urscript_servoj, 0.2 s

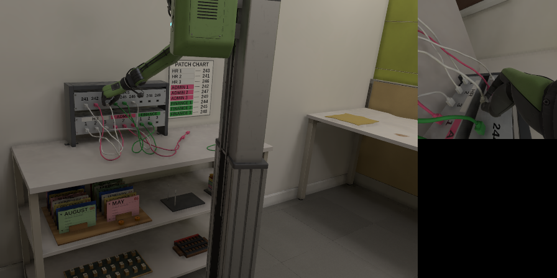R joints -27 63 66 7 18, 363 -672 964, 28 -62 -73, 93 38 4, 2, tips 15 34 123, 16 58 125, 7 45 63, -10 43 56. Torso joints 889. Base. Camera 241 1099 1352, -21 -93 -30, -98 20 7
servoj([-0.4799, 1.1057, 1.1473, 0.1193, 0.3134])
rq_move(249)
set_thumb([0.015, 0.034, 0.123])
set_index([0.016, 0.058, 0.125])
set_middle([0.007, 0.045, 0.063])
set_ring([-0.010, 0.043, 0.056])
set_torso([0.889])
set_base([0.000, 0.000, 0.0000])

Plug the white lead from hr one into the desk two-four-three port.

servoj([-0.4507, 1.0890, 1.1161, 0.1407, 0.2864])
rq_move(255)
set_thumb([0.019, 0.068, 0.107])
set_index([0.023, 0.025, 0.107])
set_middle([0.007, 0.044, 0.063])
set_ring([-0.010, 0.042, 0.056])
set_base([0.000, 0.000, -0.0002])
